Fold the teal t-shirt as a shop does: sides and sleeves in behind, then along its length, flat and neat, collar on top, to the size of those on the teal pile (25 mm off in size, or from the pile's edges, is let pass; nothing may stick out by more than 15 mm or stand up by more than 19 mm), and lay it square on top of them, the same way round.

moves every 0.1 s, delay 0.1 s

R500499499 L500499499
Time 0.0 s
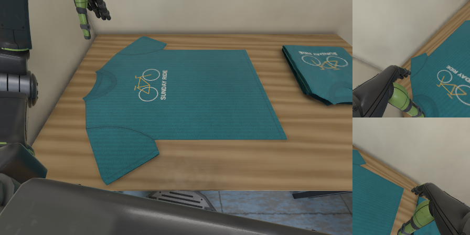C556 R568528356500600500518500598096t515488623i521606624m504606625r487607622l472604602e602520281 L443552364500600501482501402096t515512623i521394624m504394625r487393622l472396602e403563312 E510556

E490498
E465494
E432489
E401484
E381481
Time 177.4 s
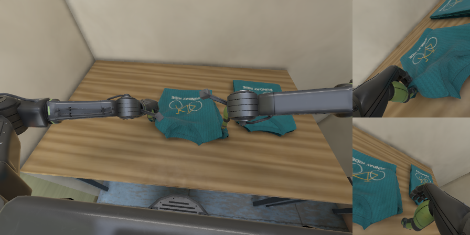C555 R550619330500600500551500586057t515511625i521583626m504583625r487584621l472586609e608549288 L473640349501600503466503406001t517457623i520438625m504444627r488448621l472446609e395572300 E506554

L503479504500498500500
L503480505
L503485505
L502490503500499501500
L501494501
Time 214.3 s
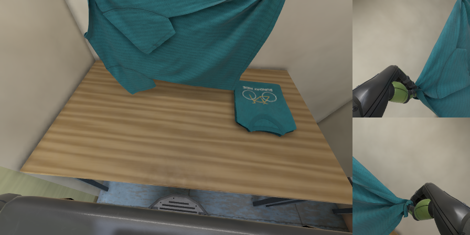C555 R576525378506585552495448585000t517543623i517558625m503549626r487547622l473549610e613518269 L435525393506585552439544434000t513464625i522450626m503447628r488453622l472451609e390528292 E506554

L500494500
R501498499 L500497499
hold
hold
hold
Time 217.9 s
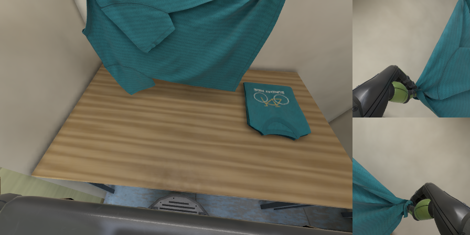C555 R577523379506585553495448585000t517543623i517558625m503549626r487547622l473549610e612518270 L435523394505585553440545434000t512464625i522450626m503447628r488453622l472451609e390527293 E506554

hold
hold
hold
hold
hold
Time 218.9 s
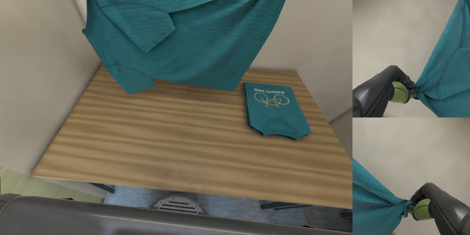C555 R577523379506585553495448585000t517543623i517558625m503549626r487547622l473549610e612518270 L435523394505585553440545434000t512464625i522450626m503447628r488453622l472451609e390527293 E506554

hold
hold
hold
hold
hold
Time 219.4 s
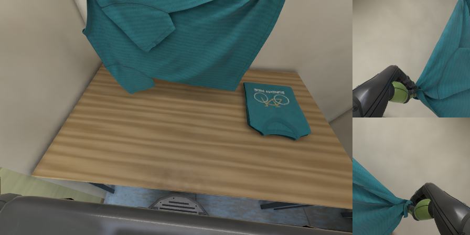C555 R577523379506585553495448585000t517543623i517558625m503549626r487547622l473549610e612518270 L435523394505585553440545434000t512464625i522450626m503447628r488453622l472451609e390527293 E506554

hold
hold
hold
hold
R503498502 L502497502
R506497507501501500500 L505496507501499499500
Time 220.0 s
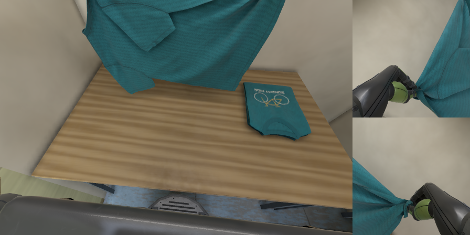C555 R577523379506585553495448585000t517543623i517558625m503549626r487547622l473549610e612518270 L435523394505585553440545434000t512464625i522450626m503447628r488453622l472451609e391527293 E506554

R509497513503501501500 L507496514503499499500
R511497519504501501500 L509496520503498499500
R513496525504502501500 L510496526504498498500
R513497529505502501500 L511496530505498498500
R511499534506502501500 L509498535505498498500
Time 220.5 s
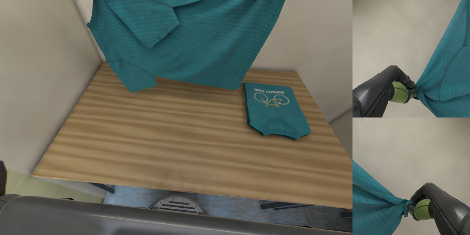C555 R582522390506582557498443582000t517543623i517558625m503549626r487547622l473549610e608519276 L439521406506582557443550435000t512464625i522450626m503447628r488453622l472451609e400527301 E506554

R508502536506502501500 L508500537506498498500
R505509528505501500500 L505509528
R502517514 L501518514503499500500
R499522489500500499500 L497521489500499500500e481508492
R497523467498499499500 L495524467498499500500e462506477
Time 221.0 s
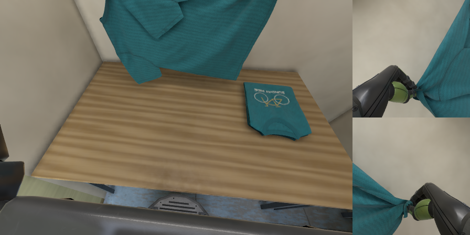C555 R585528403507578562499438578000t517543623i517558625m503549626r487547622l473549610e605524281 L442527419507578562445555437000t512464625i522450626m503447628r488453622l472451609e405530305 E506554

R497524458495499500500 L495524458496500501500
R497526460493498500500 L496527459494501501500
R497527466492497499500e516504482 L497528465493501501500
R498530468491497499500e514504483 L496530467493501501500
R497530468490497500500e513505483 L496529467493502502500
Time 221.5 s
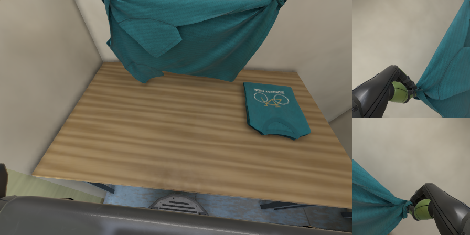C555 R583542385506584554496446584000t517543623i517558625m503549626r487547622l473549610e617527270 L440542401506583555444548433000t512464625i522450626m503447628r488453622l472451609e388535294 E506554

R497529466490497500500 L496528465492502502500
R497527465491497499500 L496527465493501501500
R497528465491497499500 L496528465493501501500
R497528466491497499500 L497528466493502502500
R498529467491497499500 L497528467492502502500
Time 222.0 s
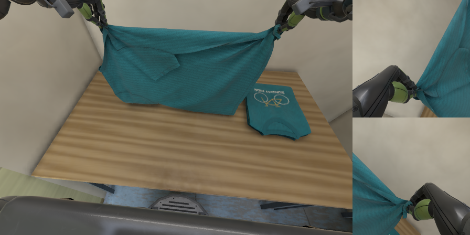C555 R581559367504592540491461592000t517543623i517558625m504549626r487547622l473549610e624532260 L438558383505590544441538429000t512464625i522450626m503447628r488453622l472451609e378540283 E506554

R498529468491497500500 L496529467492501502500e488507481
R497529468491497500500 L496529467493501501500e489507481
R497529468491497500500 L497528467493502501500
R497529468490496500500 L497529467492503502500
R497529468490495500500 L496528468492503502500
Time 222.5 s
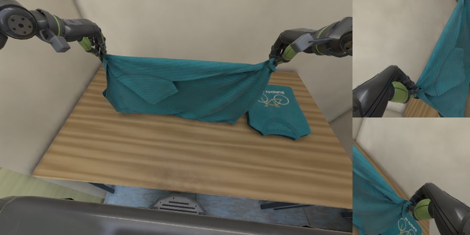C555 R579576349502597524485476596000t517543623i516558625m504549626r487547622l473549610e629538252 L436575365504595532437527427000t512464625i522450625m503447628r488453622l472451609e372546273 E506554

R498529468490495501500 L496529468492503501500
R498529468489495501500 L497529468492504501500
R497528468489495500500 L497529468493504502500
R497530468490496500500 L496529468493503502500
R498531469490496501500 L496530468492503501500
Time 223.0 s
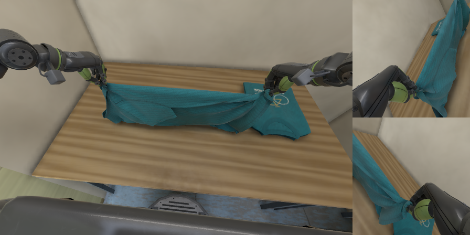C555 R577592331500600505476495597000t517543623i516558625m504549626r487547622l473549610e631544245 L434592347502598518432515428000t513463625i522450626m503448628r488453622l472451609e368551263 E506554

R498530470490495501500 L497529469492503501500
R497530471490495501500e502506492 L497530469492503502500
R497531471490496501500e502504492 L497531469493504502500
R497531471492497500500 L497531470493504501500
R497532470493497500500 L497532469493503500500
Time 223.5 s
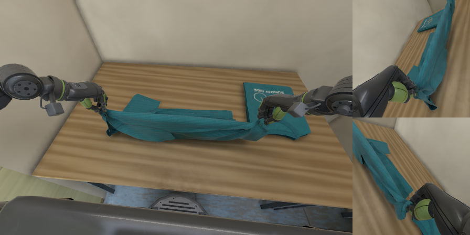C555 R575608316498599488469510594000t517543623i516558625m504549626r487547622l473549610e632547241 L432608332500600505428504431000t513463625i522450626m503449628r488453622l472451609e367554256 E506554

R497532470494497501500 L497531469494503500500
R498533471494498501500 L497532470494504501500
R498533474494498501500 L497533472494504501500
R498532479495498501500 L498533477495503500500
R498531485496499501500 L498531483496502500500
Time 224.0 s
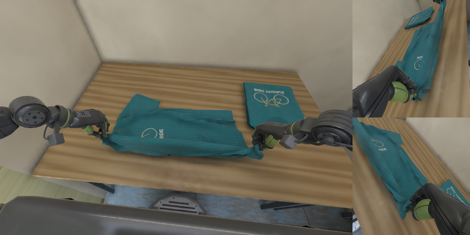C555 R573628300497597475464522591000t517543623i516558625m504549626r487547622l473549610e633553237 L430628315499600493423494436000t513463625i522450626m503449627r488453622l472451609e366555250 E506554

R499529489e500508504 L498529488497502501500e500499503
R499526492e499509504 L499526492497501501500e501501511
R500523494 L500522494e501502511
R500519496 L500519496499500500500
R500514497 L500514497499500500500
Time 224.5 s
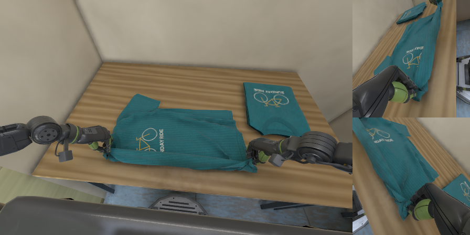C555 R573643295497596473463524590000t517543623i516558625m504549626r487547622l473549610e633556239 L429642309498599487422491438000t513463625i522450626m503449627r488453622l472451609e367556254 E506554

R500510498 L500510497
R500505499 L500505498
hold
R500499499500499500500
hold
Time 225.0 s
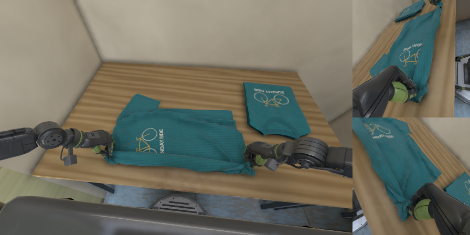C555 R573647294497596473463524590000t517543623i516558625m504549626r487547622l473549610e633557241 L429646308498599487422490438000t513463625i522450626m503449627r488453622l472451609e367556256 E506554

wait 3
R500499500 L500499500
R500499501
L499500500
hold
hold
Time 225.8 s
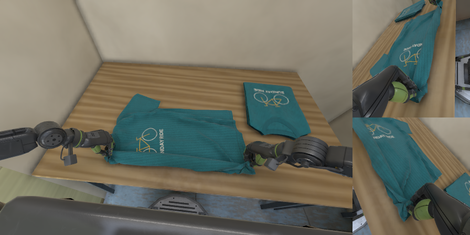C555 R573647294497596473462524589000t517543623i516558625m504549626r487547622l473549610e632557241 L429646309498599487422490438000t513463625i522450626m503449627r488453622l472451609e367556256 E506554

hold
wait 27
R500495501 L500495501
R500490502 L500490502
R500485504501501500500 L500485504501499500500
R500480505502501500500 L500480506502499500500
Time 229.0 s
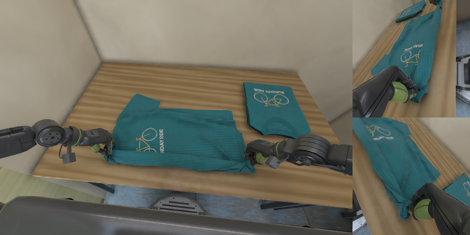C555 R573643296497596473463524590000t517543623i516558625m504549626r487547622l473549610e633556240 L429643310498599487422491438000t513463625i522450626m503449627r488453622l472451609e367556254 E506554

R500474507 L499474508503499500500
R500469510502500500500 L498470510503498500500
R500465513503501499500 L499466513504498500500
R501463514502501499500 L500464516504498500500
R501463515503501500500 L501463517504498499500
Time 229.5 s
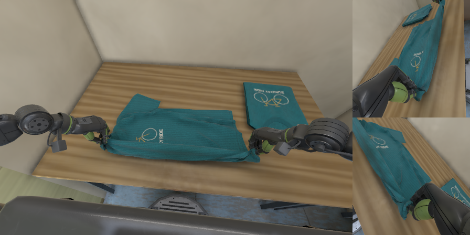C555 R573626302497597478464520591000t517543623i516558625m504549626r487547622l473549610e633554237 L429626317499600494424495435000t513463625i522450626m503449627r488453622l472451609e366555250 E506554

R502464517504501500500 L501464518504498499500
R502465518505502499500 L501465519505497499500
R502465519507504499500 L502465520506497499500
R503465520508504499500 L502465522507497500500
R503466521508504499500e499492505 L502466523506497500500
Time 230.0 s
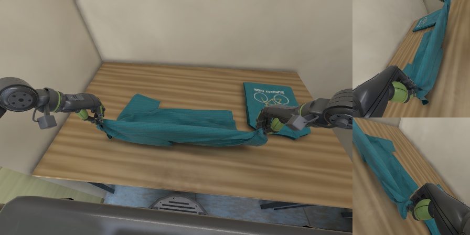C555 R574609312498599487469511594000t517543623i516558625m504549626r487547622l473549610e633551238 L430609327501600502427502431000t513463625i522450626m503449627r488453622l472451609e366554250 E506554

R503467523508504499500e499489507 L503467524506497499500
R503467524509504499500 L503467525507497499500
R503468524509504499500 L503468526507497499500
R503468524508504499500 L503468526507497499500
R503468525508504499500 L503469526506497499500e505492517
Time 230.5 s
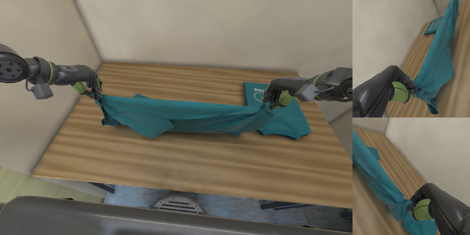C555 R576590327499600504477496597000t517543623i516558625m504549626r487547622l473549610e632545243 L432590342502599516432513428000t513463625i522450626m503449627r488453622l472451609e368552260 E506554

R502468526509503500500e499492507 L502469527506497499500e505489518
R502469526509503500500e496490512 L503469528507497499500
R503471525508504499500e495492515 L503468527507497499500
R503469525508504499500e495489514 L503468527507497499500
R503471525508504499500 L503471527507497499500
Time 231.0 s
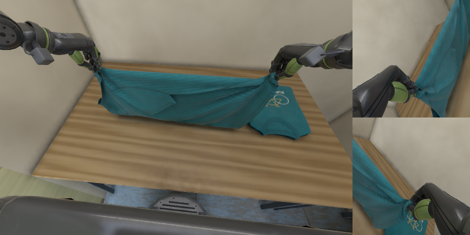C555 R578574342501598519483481597000t517543623i516558625m504549626r487547622l473549610e630540250 L433574358504596527436523427000t513463625i522450626m503449627r488453622l472451609e371546270 E506554

R503469526509504499500 L503470527507498499500
R503469526508503500500 L503469526507498499500
R503469526508503501500 L503468526507498499500
R503469526508503501500 L503468527506498499500
R503470526509503500500 L503468528506498499500
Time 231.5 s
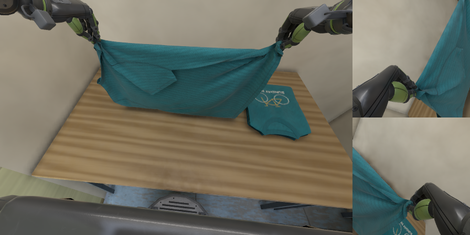C555 R579557358503594534489467594000t517543623i516558625m504549626r487547622l473549610e626535258 L435557374505592538440533427000t512463625i522450626m503449627r488453622l472451609e376540280 E506554

R503470527509503500500 L503469528507499499500
R504471528508502500500 L503470527507499499500
R503471528508502500500 L503470528507498499500
R503473528508503501500e488490516 L504472529507498498500
R503474528508503501500 L503475529507498499500
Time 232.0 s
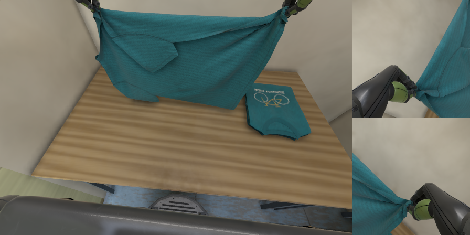C555 R581542374504588547494453588000t517543623i516558625m504549626r487547622l473549610e620530267 L437541391506587549442543430000t512463625i522450626m503449627r488453622l472451609e385535290 E506554

R504476527508503500500 L503478527506498499500
R503479526508503500500 L503480526506498499500
R503481525507502500500 L503483525506499499500
R503483524506502500500 L503485524505499499500
R503485523505502501500 L503489522504499499500
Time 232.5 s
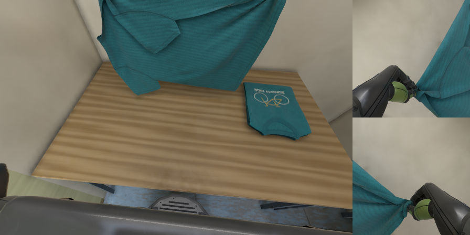C555 R583532388506582556497444583000t517543623i516558625m504549626r487547622l473549610e615527274 L438532405507582556445550433000t512463625i522450626m503448628r488453622l472451609e392533297 E506554

R502487521504501501500 L503490521504500500500
R502489519503501500500 L502491520504500500500
R502490518503501500500 L502492518503500500500
R502491515503501500500 L502494515503500500500
R502492513503501500500 L502494513
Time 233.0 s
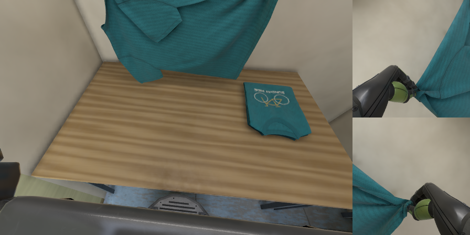C555 R584526401507579561499438579000t517543623i516558625m504549626r487547622l473549610e606526283 L440528417507579561445555436000t512463625i522450626m503448628r488453622l472451609e405532306 E506554

R502493511 L501495511502499500500
R501494509502500501500 L502495509502499500500
R501495507 L501497506502500500500
R501497504501501500500 L501498503
R501498501 L500498501
